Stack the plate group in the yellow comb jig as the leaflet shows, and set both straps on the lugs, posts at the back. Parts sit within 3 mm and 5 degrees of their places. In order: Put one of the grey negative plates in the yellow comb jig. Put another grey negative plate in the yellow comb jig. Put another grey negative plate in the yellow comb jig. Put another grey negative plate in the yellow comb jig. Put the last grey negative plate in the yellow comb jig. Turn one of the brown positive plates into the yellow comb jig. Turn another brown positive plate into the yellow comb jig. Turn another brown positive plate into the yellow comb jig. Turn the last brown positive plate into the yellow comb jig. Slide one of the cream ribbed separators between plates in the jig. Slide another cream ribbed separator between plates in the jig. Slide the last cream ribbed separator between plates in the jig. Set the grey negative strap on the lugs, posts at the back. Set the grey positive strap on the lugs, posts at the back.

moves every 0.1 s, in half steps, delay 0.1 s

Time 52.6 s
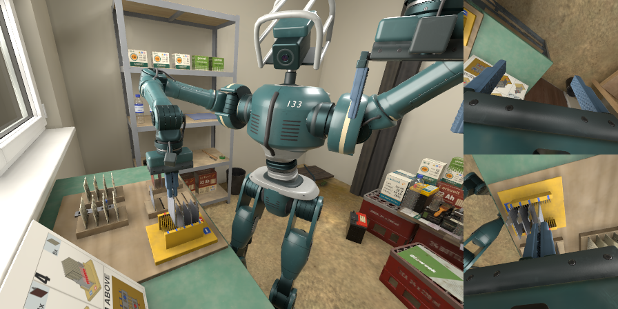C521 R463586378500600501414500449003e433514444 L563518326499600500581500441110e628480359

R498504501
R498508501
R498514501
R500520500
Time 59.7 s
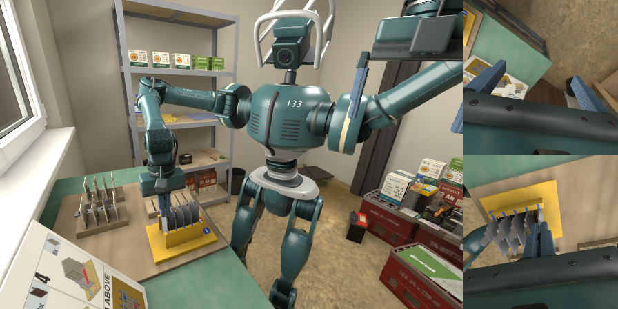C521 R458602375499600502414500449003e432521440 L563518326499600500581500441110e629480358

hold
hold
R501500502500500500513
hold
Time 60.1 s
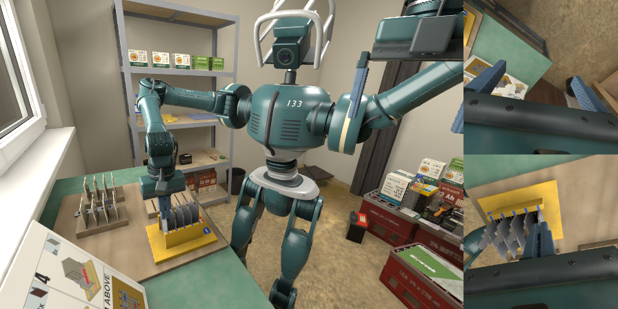C521 R458602375499600502414500449006e432522440 L563518326499600500581500441110e629480358

hold
hold
R500496500
R497474499
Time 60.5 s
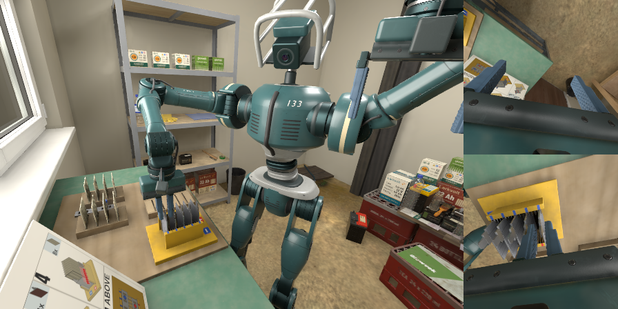C521 R458602375499600502414500449016e432522440 L563518326499600500581500441110e629480358

R498450501
R497432512500506500500e500460524
R496430530500516500500
R488444562500546500500
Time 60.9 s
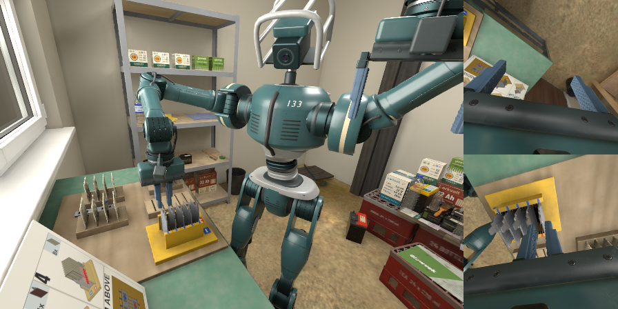C521 R457589378499600501411500454016e432515445 L563518326499600500581501441110e629480358

R483464591500576500500
R481482600501592502500
R483492595501596502500
R482498589502598499500e494502590
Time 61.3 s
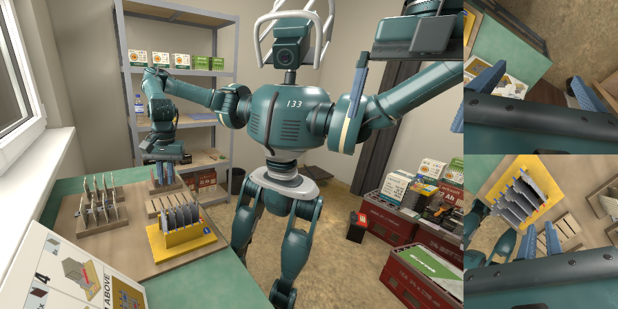C521 R454584397499600501401499513016e428513465 L563518326499600500581501441110e629480359

R483500584502598499500e499504588
R485502581502598499500
R487502580501598502500
R485500579503598501500
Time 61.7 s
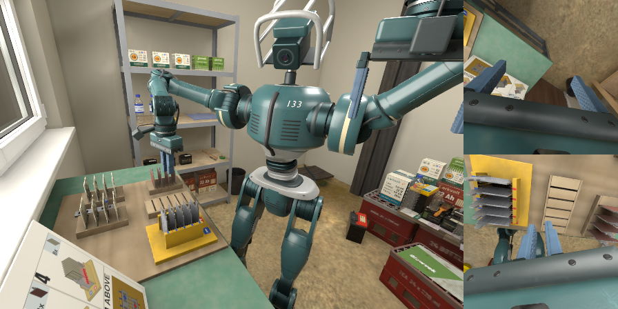C521 R451584415500600502434498575016e428516484 L563518326499600500581501441110e629480359

R484500577503598501500
R486500576502598499500
R485500579502598499500
R484500582502598499500
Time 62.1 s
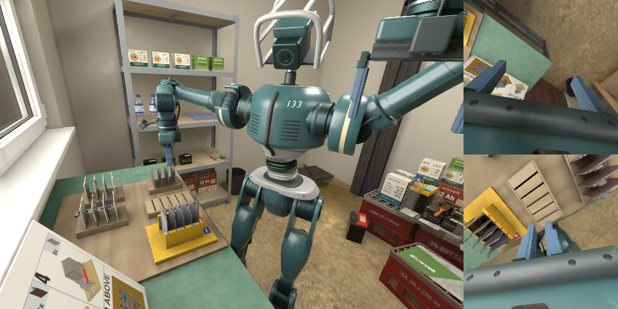C521 R448584431501600503500497600016e433527504 L563518326499600500581501441110e629480358

R483502584503598501500
R482508589503598501500
R482516593502596499500
R483534591502584499500e584562581
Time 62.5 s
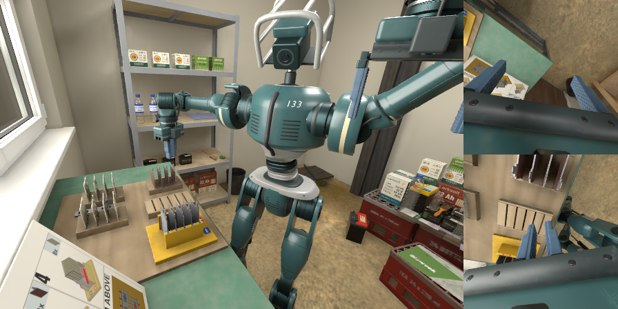C521 R444585450503600502565496576016e445543522 L563518326499600500581501441110e629480358

R483550580502568499500e582536567
R489552553502540499500e558514542
R493544525
R497526508503502501500
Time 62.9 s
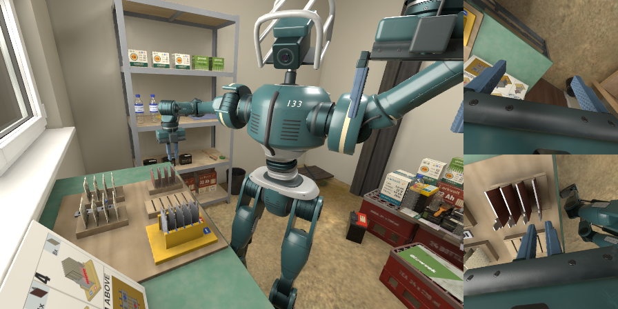C521 R442595461504600502586495551016e458548533 L563518326499600500581501441110e629480359

hold
hold
hold
R501520497
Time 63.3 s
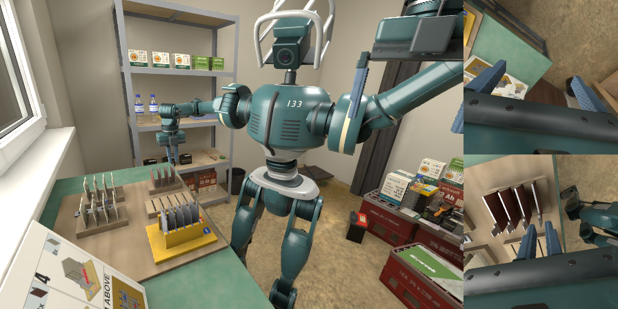C521 R442596462504600503586495551016e458548533 L563518326499600500581500441110e629480358

R501540497
R499544498
R500534500
R500520500
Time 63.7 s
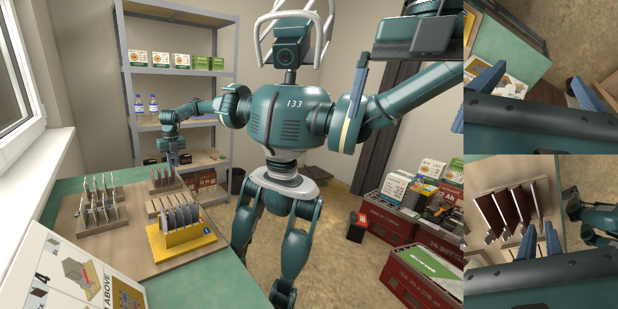C521 R442604461504600503586495551016e458547533 L563518326499600500581500441110e629480359

hold
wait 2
R500500500500500500485
hold
hold
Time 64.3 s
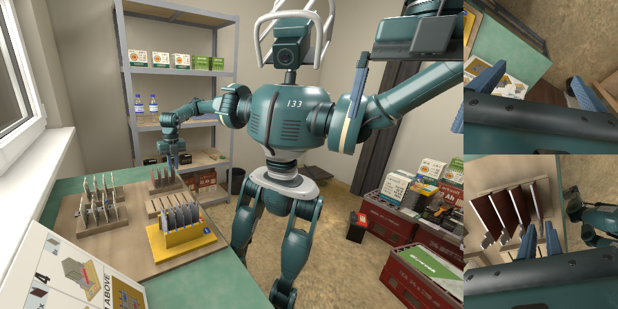C521 R442605461504600503586495551011e458546533 L563518326499600500581500441110e629480358

hold
hold
hold
R500486500
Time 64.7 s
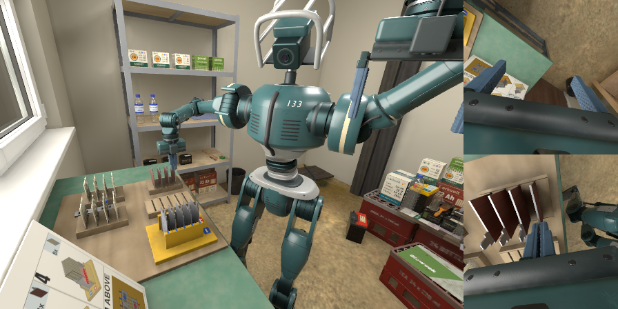C521 R442605461504600503586495551003e458546533 L563518326499600500581500441110e629480358

R500462500500500500500e502508499
R501428497e496510495
R502398495e484498489
R503382488500488500500e468468481
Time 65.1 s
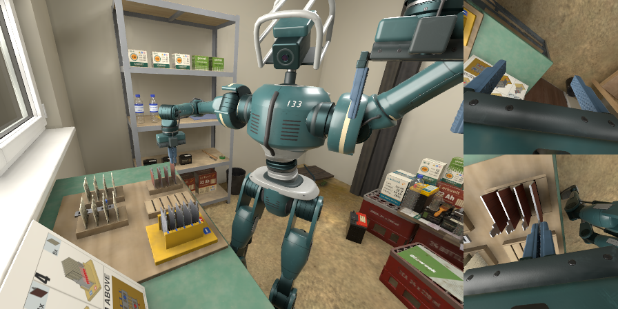C521 R442592461504600503586495551003e457547532 L563518326499600500581500441110e629480359

R509378476500466500500e451458467
R517392464502440499500
R521412454500418500500
R524434446500406500500
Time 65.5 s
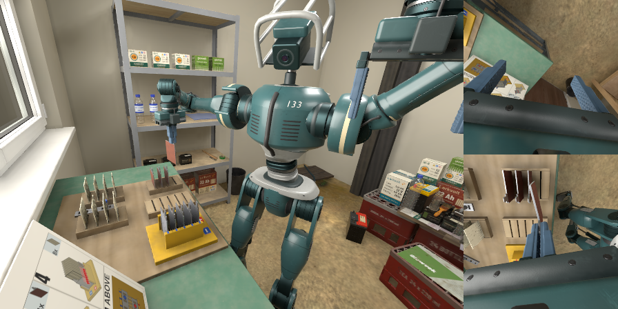C521 R445569454503600504560495580003e445539523 L563518326499600500581500441110e628480359

R527454438500402500500
R530472434498402501500
R530486434498402501500
R528494435498402501500e467460436
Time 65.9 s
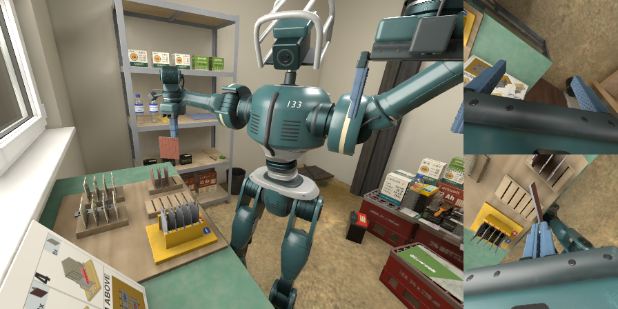C521 R451562441500600504492496600003e435530508 L563518326499600500581500441110e628480359

R528498435499402498500e472458436
R528498435499402498500e475462434
R528500435497402499500e480468430
R528500435497402499500
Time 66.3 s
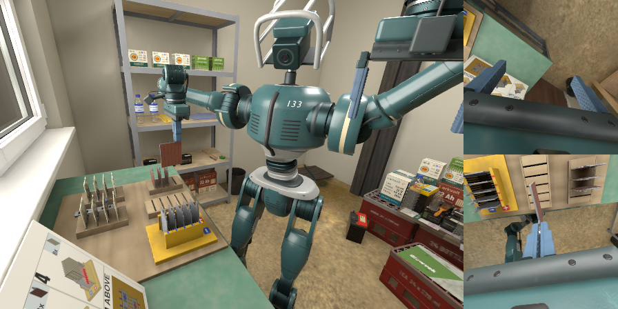C521 R457562427500600503428498569003e430522494 L563518326499600500581500441110e629480359

R528500435498402501500
R531500432500404500500
R531500427499402498500
R533504422499402498500e498484411
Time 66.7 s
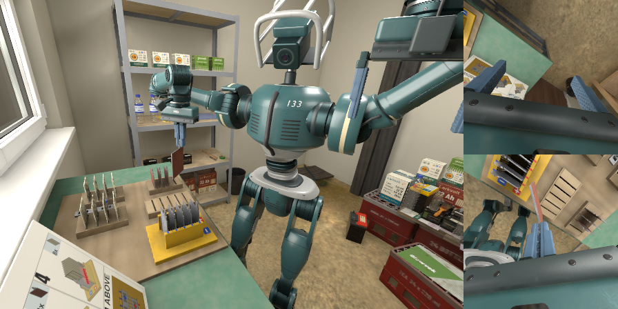C521 R463562412499600502400499505003e427518476 L563518326499600500581500441110e629480359

R535512417499404498500
R532526425500422500500
R524542446498452501500
R513564470497478499500
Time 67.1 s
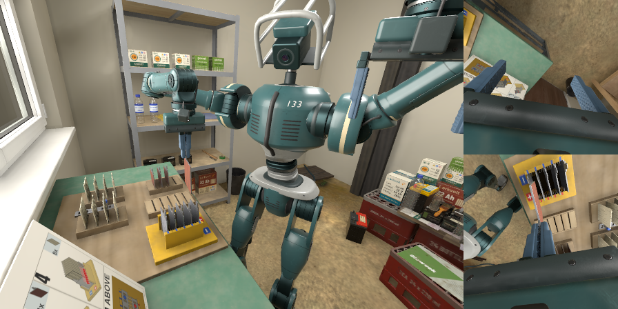C521 R470568397499600502412500452003e428518458 L563518326499600500581500441110e629480359

R504584489
R500584500
R499566503
R500540500500500500500
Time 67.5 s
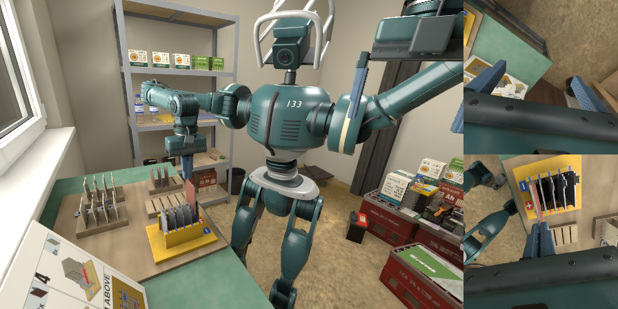C521 R470584396500600501414501449003e427526456 L563518326499600500581500441110e628480359

R500516500
hold
hold
R500502500
R500508500
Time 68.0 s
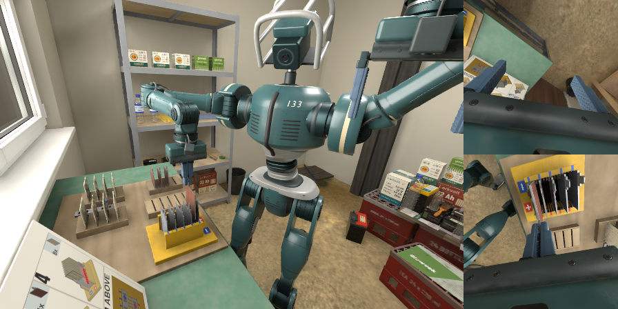C521 R470586396500600501414500449003e427527456 L563518326499600500581500441110e629480359

R500516500
R500522500
R500532500
R500540500
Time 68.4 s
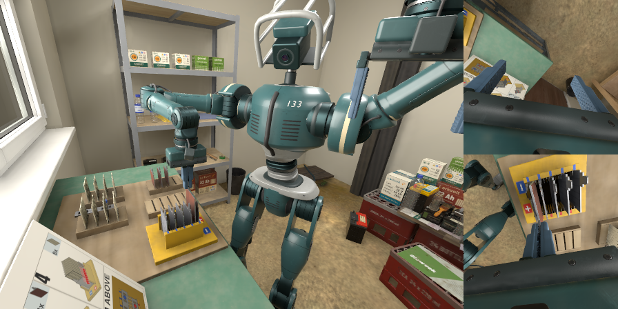C521 R470591396500600501414501449003e427529456 L563518326499600500581500441110e629480359

R500546500
R498544501
R500536500
R500526500
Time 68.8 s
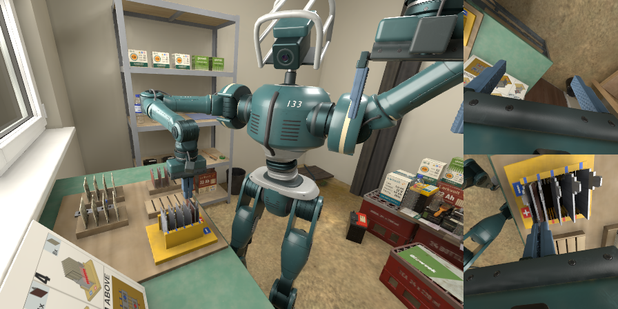C521 R470600396500600501414501449003e426534455 L563518326499600500581500441110e629480359

R500514500
hold
hold
R500500500500500500513
hold
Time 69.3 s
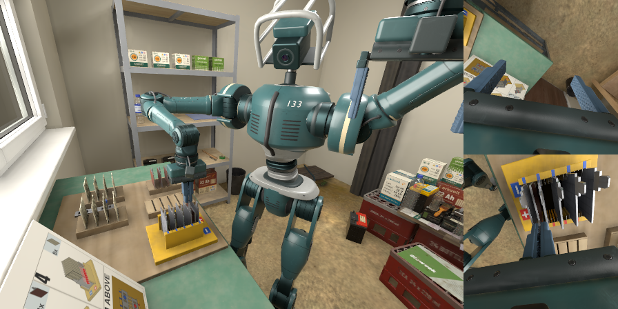C521 R470602396500600501414501449003e427535455 L563518326499600500581500441110e629480359

hold
hold
R500486500
R500458500
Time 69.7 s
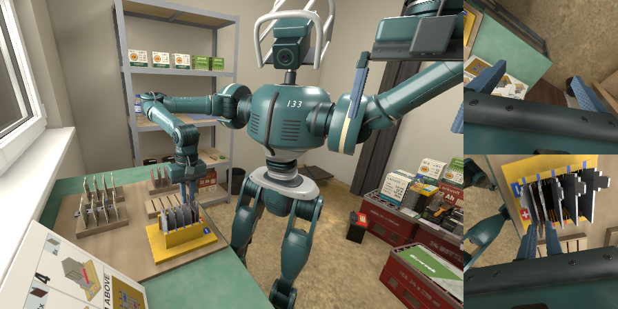C521 R470602396500600502414501449016e426534455 L563518326499600500581500441110e629480359

R495438509500508500500
R487432525500520500500
R475442546501544502500
R463462565501574502500
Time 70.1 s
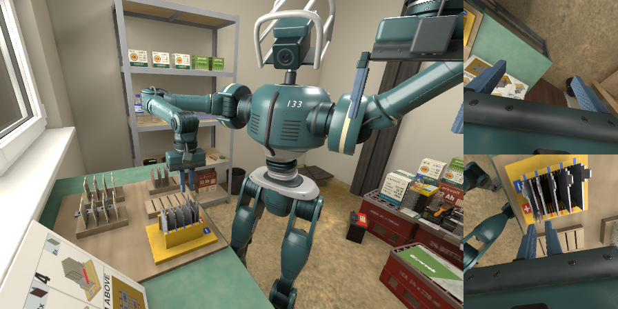C521 R468589399500600501409500458016e426529463 L563518326499600500581501441110e629480359

R458482573500596500500e499490597
R460492572500604500500
R464496566501604502500
R466498561501602502500
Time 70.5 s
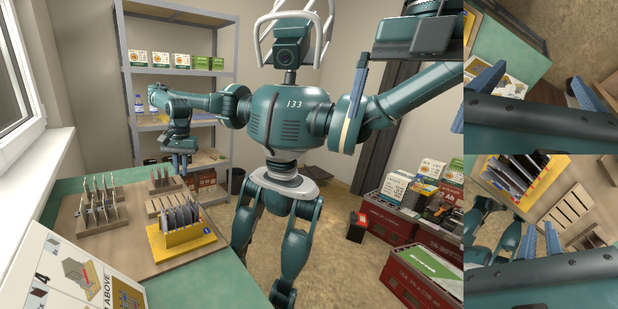C521 R460585414499600501403499526016e426529482 L563518326499600500581501441110e628480359

R467500558501604502500
R467500558503604501500
R467500558502604499500
R467500558502602499500
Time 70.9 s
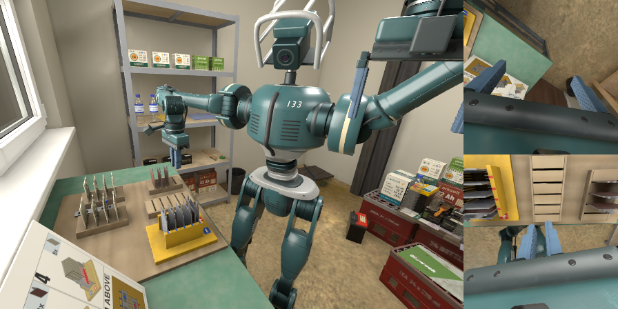C521 R453585427499600503448497585016e430532499 L563518326499600500581501441110e628480359

R467502558502602499500
R465502559503604501500
R464502562503604501500
R463504565502602499500
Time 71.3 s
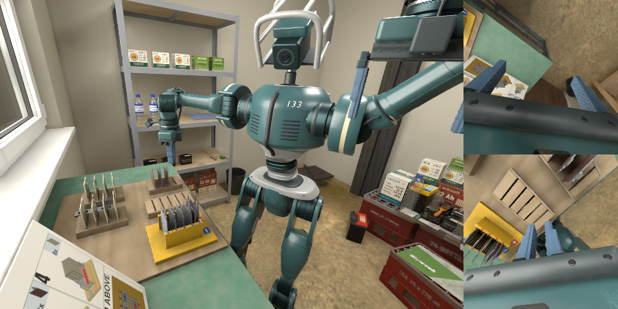C521 R446585439501600504521496598016e438534514 L563518326499600500581501441110e628480359

R458514569502602499500e555518570
R456528574502600499500e561522565
R464548562500578500500
R478572538500538500500
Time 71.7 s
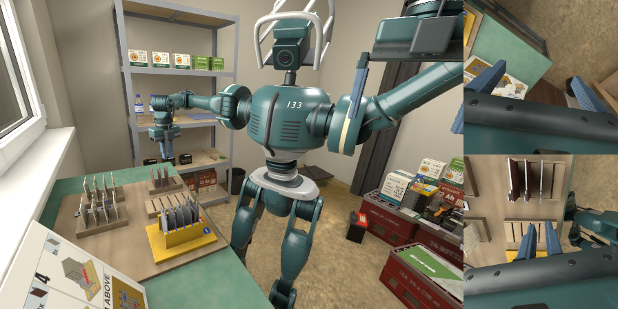C521 R437589454504600503581495559016e450538527 L563517326499600500581501441110e629480359

R490580517
R498566505501500502500
R500542500
hold
